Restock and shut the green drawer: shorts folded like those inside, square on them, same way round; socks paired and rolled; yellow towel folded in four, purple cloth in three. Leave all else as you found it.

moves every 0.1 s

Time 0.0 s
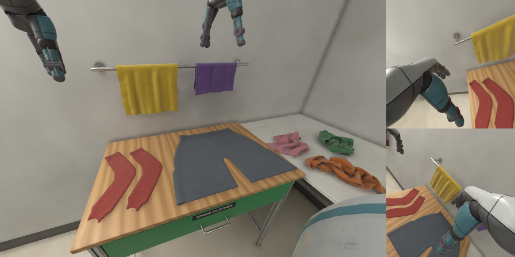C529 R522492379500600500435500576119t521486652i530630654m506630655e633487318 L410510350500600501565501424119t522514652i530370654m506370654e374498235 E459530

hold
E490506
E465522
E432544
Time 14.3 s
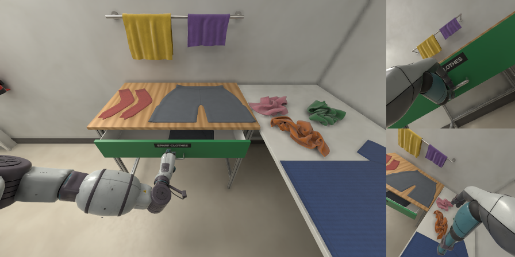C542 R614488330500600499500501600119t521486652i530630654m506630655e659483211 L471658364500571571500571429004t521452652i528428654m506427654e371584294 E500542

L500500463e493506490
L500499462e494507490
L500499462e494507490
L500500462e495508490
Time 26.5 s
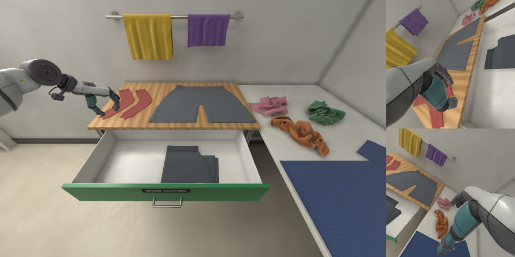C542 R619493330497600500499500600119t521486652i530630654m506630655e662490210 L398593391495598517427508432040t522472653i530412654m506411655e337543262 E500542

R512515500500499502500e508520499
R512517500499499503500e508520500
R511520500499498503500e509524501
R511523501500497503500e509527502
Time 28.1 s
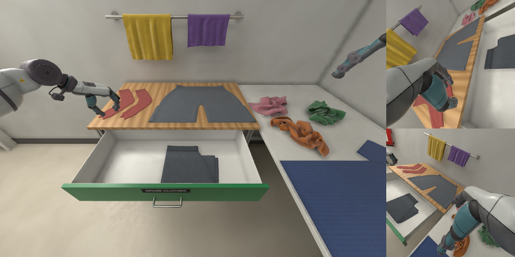C542 R616539342478597494467498594119t521486652i530630654m506630655e671544229 L398593391495598517427508432040t522472653i530412654m506411655e337543262 E500542

R465525519501489503500e492534533
R462522518501490503500
R460518518500491503500
R459515517500492502500
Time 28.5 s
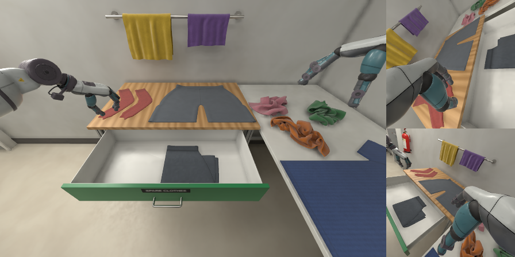C542 R599547349475596492454496589119t521486652i530630654m506630655e667558244 L398593391495598517427508432040t522472653i530412654m506411655e337543262 E500542

R456512517500493502500
R453510516500493502500
R450509516500492502500
R446510516501491502500
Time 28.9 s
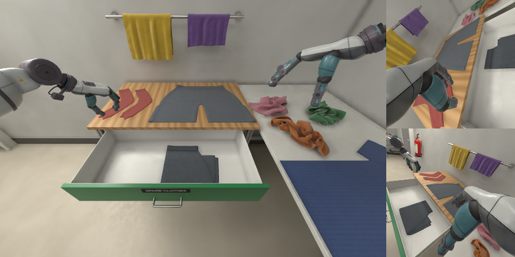C542 R579552356474596488444495583119t521486652i530630654m506630655e658568262 L398593391495598517427508432040t522472653i530412654m506411655e337543262 E500542

R441514515501490501500
R436517513501490500500e470515541
R432520510501489500500e469513539
R429520507501489500500e467513537
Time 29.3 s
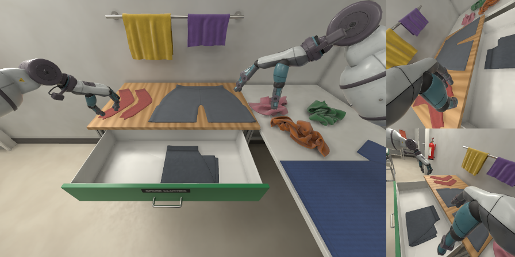C542 R552560362476596485432494573119t521486652i530630654m506630655e645575280 L398593391495598517427508432040t522472653i530412654m506411655e337543262 E500542

R427520503501489500500e465512536
R427518500502489500500e464509535
R427517496503488500500e464508533
R429515492503488499500e463506531
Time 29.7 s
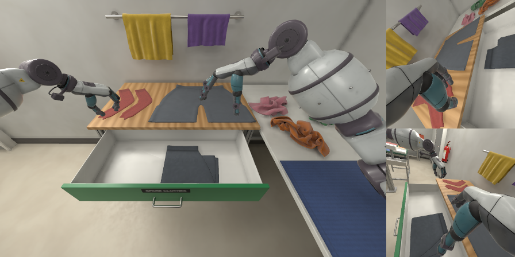C542 R524567362480596483421494561119t521486652i530630654m506630655e629579296 L398593391495598517427508432040t522472653i530412654m506411655e337543262 E500542

R431514488503489499500e463504529
R433512485503489499500e463502527
R435512483504489499500e463501525
R438510481504489499500e463499523
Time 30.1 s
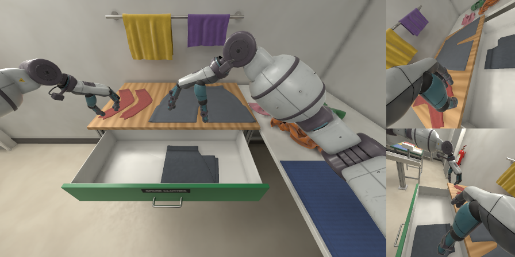C542 R496572356485598485412494547119t521486652i530630654m506630655e613579308 L398593391495598517427508432040t522472653i530412654m506411655e337543262 E500542

R442511479504489498500e464499521
R446510477504490498500e466498519
R449510476504490499500e467497517
R452508476504490499500e468496515
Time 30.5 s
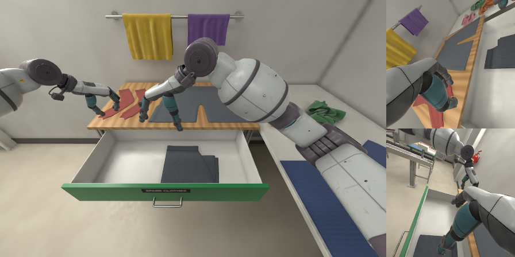C542 R470577346491599489405495530119t521486652i530630654m506630655e597578317 L398593391495598517427508432040t522472653i530412654m506411655e337543262 E500542

R456508475504491498500e468495514
R461508476504492498500e470495512
R464508476503492499500e473496510
R467507477503493499500e475496509
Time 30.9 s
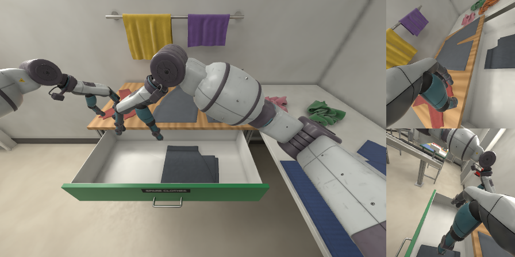C542 R455581337495600492402497519119t521486652i530630654m506630655e584575323 L398593391495598517427508432040t522472653i530412654m506411655e337543262 E500542

R471507478503493499500e476495508
R475506480503493499500e479496506
R478506482503494499500e481496505
R481505483503495499500e483496505
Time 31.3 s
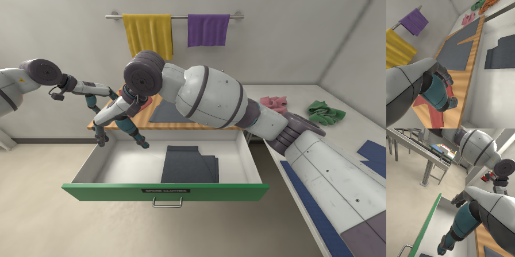C542 R442584328499600497400499509119t521486652i530630654m506630655e574573326 L398593391495598517427508432040t522472653i530412654m506411655e337543262 E500542

R484505485502496499500e486497504
R487503488501497500500e488496503
R490503491501497500500e491497502
R493502493501498500500
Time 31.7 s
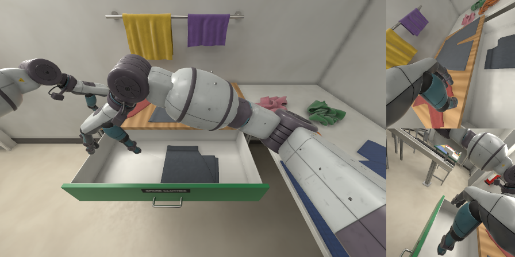C542 R437585323500600500400500504119t521486652i530630654m506630655e569571327 L398593391495598517427508432040t522472653i530412654m506411655e337543262 E500542

R495502495501499500500
hold
hold
hold
B502501499
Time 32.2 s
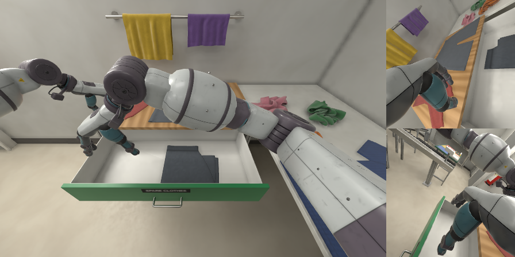C542 R436585322500600500400500503119t521486652i530630654m506630655e568571327 L398593391495598517427508432040t522472653i530412654m506411655e337543262 E500542

B509503494
B520505487
B533508480
B543511473
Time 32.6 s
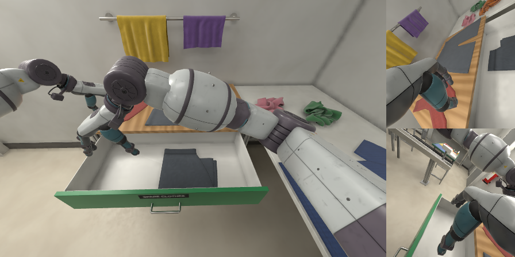C542 R436585322500600501400500503119t521486652i530630654m506630655e568572329 L398592391495598518427508432040t522472653i530412654m506411655e337543263 E500542

B552513468
B558515464
B562516461
B564516460
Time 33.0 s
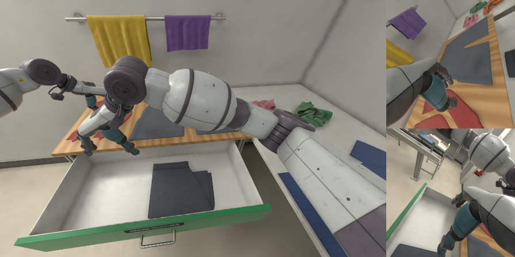C542 R436585322500600500400500503119t521486652i530630654m506630655e569571330 L398593391495598517427508432040t522472653i530412654m506411655e337543268 E500542

B564515460
B562515461
B558514463
B552513467
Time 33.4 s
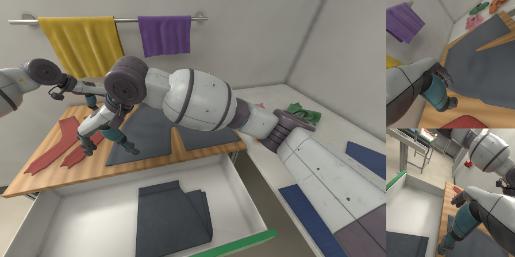C542 R436586322500600500400500503119t521486652i530630654m506630655e568571327 L398593390495598517427508432040t522472653i530412654m506411655e337543261 E500542

B543511473
B533509479
B523506486
B511503493
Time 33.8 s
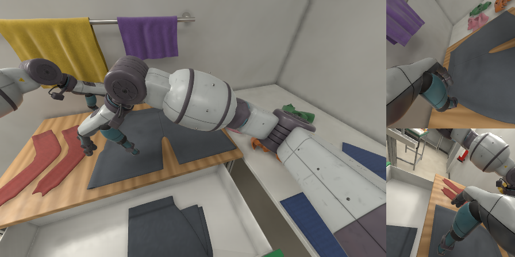C542 R436586322500600500400500503119t521486652i530630654m506630655e568571326 L398593390495599516427507432040t522472653i530412654m506411655e337543261 E500542

hold
hold
hold
hold
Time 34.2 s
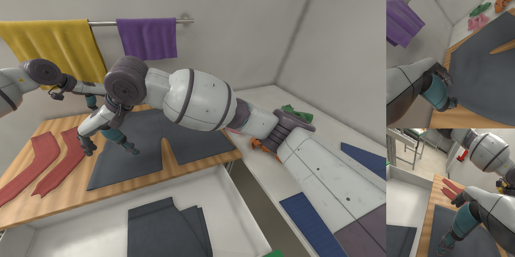C542 R436585322500600500400500503119t521486652i530630654m506630655e568572328 L398593391495598517427508432040t522472653i530412654m506411655e337543262 E500542

hold
hold
hold
hold
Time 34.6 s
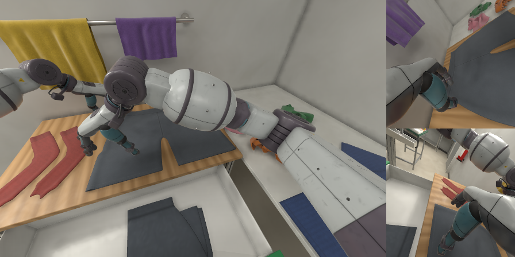C542 R436585322500600500400500503119t521486652i530630654m506630655e568571327 L398593391495598517427508432040t522472653i530412654m506411655e337543262 E500542

hold
hold
R494504499500498500500t500502501i500498501m500498500 L500504507
R487507497500497500500t500505501i500494501m500494500 L501506513499501501500
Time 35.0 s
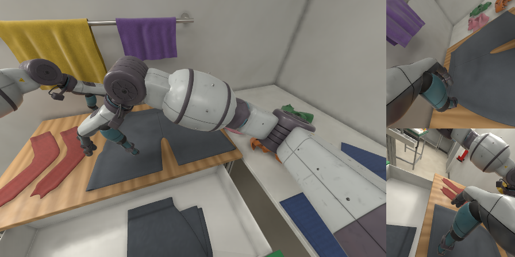C542 R435586322500600500400500502119t521487652i530629654m506630654e567572327 L398593392495598517427508432040t522472653i530412654m506411655e337543263 E500542

R484509497500496500500t500509501i500491501m500491500 L501508515499502501500
R485509498500496500500t500510501i500490500m500489500 L500508515500502501500
R486509497500496500500t500511500i500491500m500489500 L500507514500502501500
R486509496500496500500t500511500i500490500m500489500 L501506514500502501500
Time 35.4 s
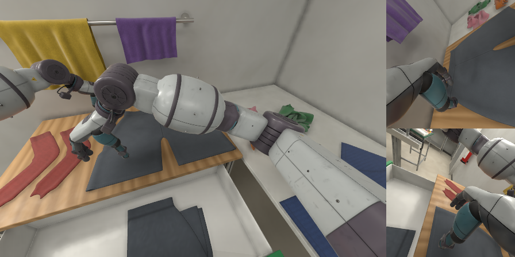C542 R429590320500600500400500496098t522499653i530617655m506618654e561573327 L398597398494599516425506435040t522472653i530412654m506411655e341545269 E500542

R486509497500496500500t500511500i500490500m500489500 L502507513500501501500
R487509497500496500500t500511500i500489500m500489500 L501507513500501502500
R487509497500496501500t500511500i500489500m500489500 L501507513499502502500
R488509498500496501500t500510500i500489500m500489500 L501507512
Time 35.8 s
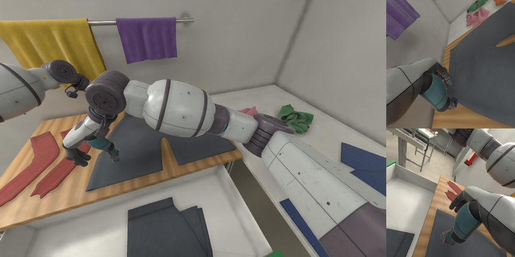C542 R424593319500600500400500491075t522510653i530605655m506606654e555575327 L399599403493599515423504436040t522472653i530412654m506411655e344546275 E500542

R489509497500496500500t500510500i500489500m500489500 L502508512500501501500
R489509497500496500500t500509500i500489500m500489500 L500507512500501501500
R489509497501496500500t500509500i500495500m500495500 L501507511500502501500
R490509498500497500500t500502500i500495500m500495500 L501507511500502501500
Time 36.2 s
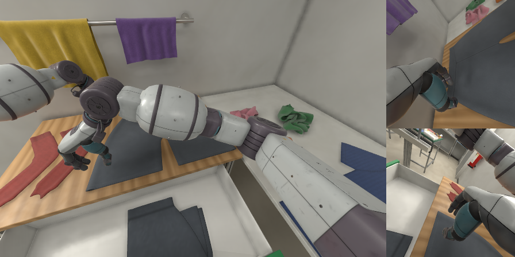C542 R419598318500600500401500484047t522523653i530591655m506591655e551577326 L399603409492599515422503438040t522472653i530412654m506411655e348548280 E500542

R490509498500496500500t500503500 L501508510499502502500
R491509498500496500500t500499500i500498500m500499500 L501507510
R491509498500496500500t500506499i500496499m500498499 L501507510500501501500
R491509498500497501500t500501500i500499500m500499500 L502507509500502501500
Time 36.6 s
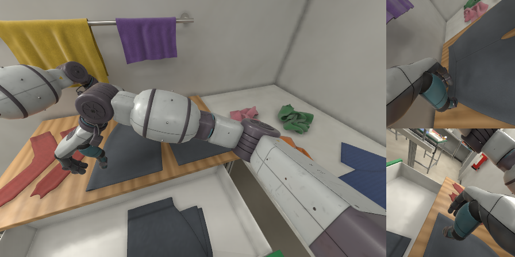C542 R414602317500600500402500479043t522525653i530588655m506589654e546579326 L399606413490599514420501440040t522472653i530412654m506411655e351549285 E500542

R492510498500498501500t500502500i500499500 L501507509
R494510499i500502500 L501507509
R494510499 L501507508
R493510498 L501507508
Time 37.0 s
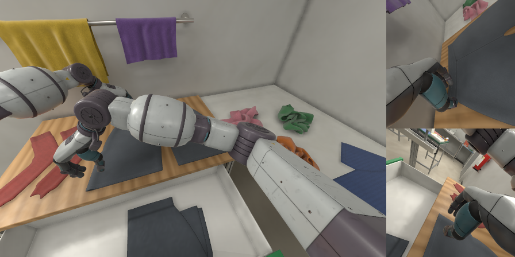C542 R411606317500600499403500477040t522527653i530588654m506588654e544581325 L400609417490599514419500441040t522472653i530412654m506411655e354551288 E500542

R493510498 L501507508e506499508
R493509498 L501507507
R494509499e496500500 L501506507
R495510499e497500500 L501507507
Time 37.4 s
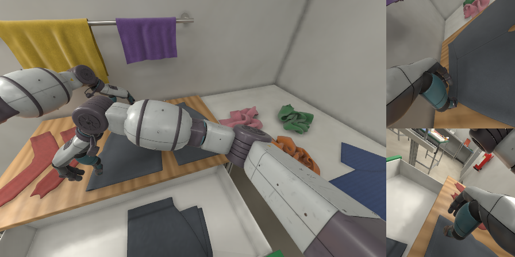C542 R408610316500600499403500477041t522527653i530588654m506588654e542583324 L400612420490599514419500441040t522472653i530412654m506411655e357551291 E500542

R495510499e497503498 L501507507
R495510499e496505497 L502507506
R496510499501500500500e497505498 L502507506
R497510499 L500507505
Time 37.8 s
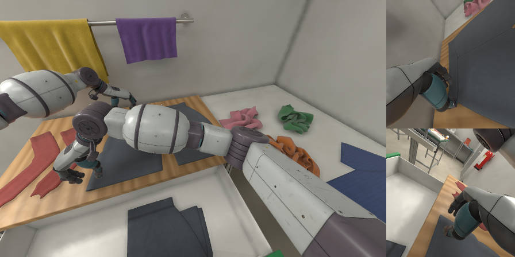C542 R406614316500600500403500477041t522527653i530588654m506588654e541584323 L401615423490599514419500441040t522472653i530412654m506411655e359552294 E500542

R498506499 L500504503
hold
hold
hold
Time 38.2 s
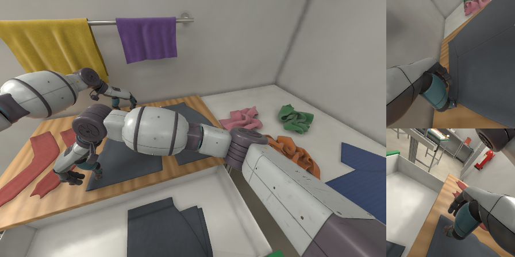C542 R406616315500600500403500477041t522527653i530588654m506588654e540585323 L401616423490599514419500441040t522472653i530412654m506411655e360553294 E500542

hold
hold
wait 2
R501504500 L500503500
R503508500 L500507500
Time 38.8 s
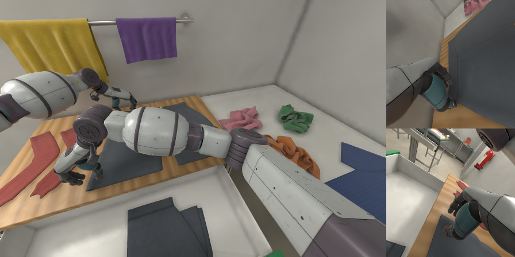C542 R406617315500600500403500477041t522527653i530588654m506588654e540585323 L401616423490598514419500441040t522472653i530412654m506411655e360553294 E500542

R504509500 L500509500
R503508501 L500508500
R502507501 L500507500
R501507500 L500507499
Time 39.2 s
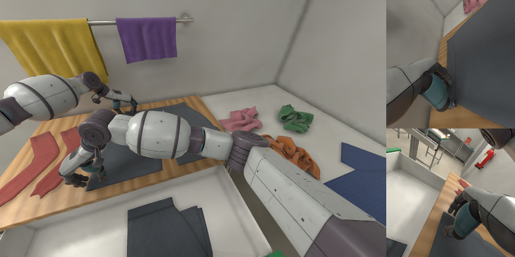C542 R407620315500600500403500477041t522527653i530588654m506588654e542587322 L401620423490599514419500441040t522472653i530412654m506411655e360555294 E500542

R500506500 L500506499
R500505500 L500506500
R500504500 L500505500
R500504500 L500505500
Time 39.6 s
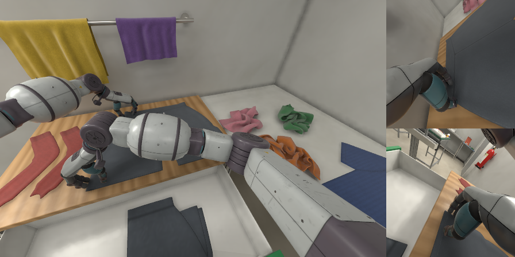C542 R407622315500600500403500477041t522527653i530588654m506588654e542588322 L401622423490598514419500441040t522472653i530412654m506411655e360556294 E500542

Li500499501
hold
R500501501
hold
Li500498501
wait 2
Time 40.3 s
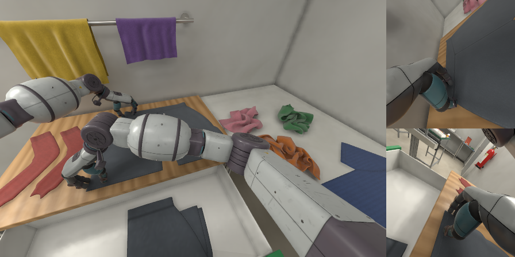C542 R407623316500600500403500477041t522527653i530588654m506588654e542589322 L401621423490598514419501441040t522472653i529413655m506411655e360556294 E500542

R500501501 L499505500500500499500
R500502501 Li501497500
L499504500500500498500
R500502501 L500504500500500498500
